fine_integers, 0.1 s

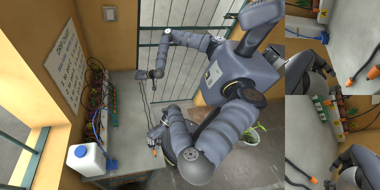R 536 -176 67, 18 -60 -78, 98 17 10, 8, tips 15 30 124, 15 64 125, 6 43 74, -10 40 66, -22 39 60. L 374 332 56, -19 59 -79, -95 -31 -1, 9, tips 15 -30 125, 15 -64 126, 6 -43 74, -10 -40 66, -22 -39 60. Base. Camera 445 585 751, 5 -66 -75, -99 -14 6
53630,-17595,6705,16616,19036,-4692,817,1519,3028,12408,1526,6380,12539,589,4311,7377,-979,4019,6593,-2168,3908,5963,37375,33227,5556,-21518,15521,7346,862,1481,-3009,12465,1501,-6402,12573,649,-4339,7413,-983,-3995,6583,-2150,-3882,5957,0,0,0

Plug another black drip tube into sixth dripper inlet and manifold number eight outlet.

53416,-18103,4637,14939,18983,-5881,843,1554,2951,12455,1505,6371,12526,575,4319,7386,-983,4019,6569,-2139,3947,5955,37008,33242,4256,-20496,14951,8595,879,1488,-3006,12463,1464,-6398,12572,641,-4393,7385,-987,-3987,6583,-2131,-3884,5963,9,0,1
